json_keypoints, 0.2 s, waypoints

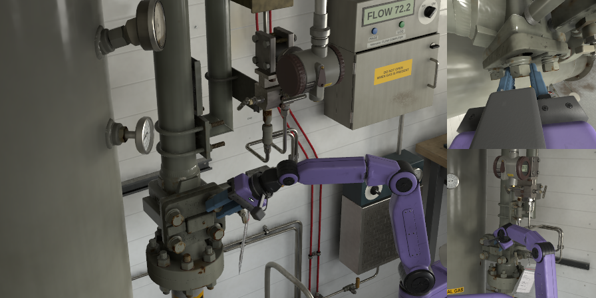R 586 192 1311, 83 1 -56, -48 -48 -73, 31. Camera 150 1709 2285, 23 -86 -46, -97 -25 -3
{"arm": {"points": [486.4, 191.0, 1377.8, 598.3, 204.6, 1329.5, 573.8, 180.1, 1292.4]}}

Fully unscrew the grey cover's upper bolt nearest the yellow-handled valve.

{"arm": {"points": [495.1, 195.3, 1371.0, 596.5, 199.0, 1306.3, 586.2, 188.7, 1292.6]}}
